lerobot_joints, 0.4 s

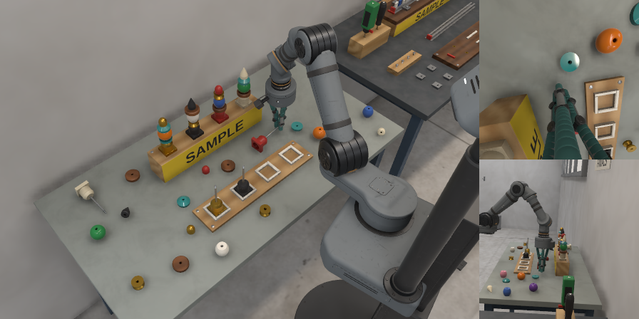R joints 11 21 37 107 -17 41 33, 524 -244 886, -1 -7 -100, -93 -35 3, 7. Torso joints 760. Base. Camera -16 763 2027, 38 -53 -76, -82 -58 0
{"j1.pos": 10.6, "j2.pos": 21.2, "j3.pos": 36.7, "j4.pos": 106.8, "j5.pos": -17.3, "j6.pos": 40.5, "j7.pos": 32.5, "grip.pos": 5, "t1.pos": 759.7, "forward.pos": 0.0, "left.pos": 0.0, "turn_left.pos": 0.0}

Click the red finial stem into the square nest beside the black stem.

{"j1.pos": 3.3, "j2.pos": 20.8, "j3.pos": 27.8, "j4.pos": 108.1, "j5.pos": -29.1, "j6.pos": 49.4, "j7.pos": 43.8, "grip.pos": 0, "t1.pos": 759.9, "forward.pos": 0.0, "left.pos": -0.1, "turn_left.pos": 0.0}
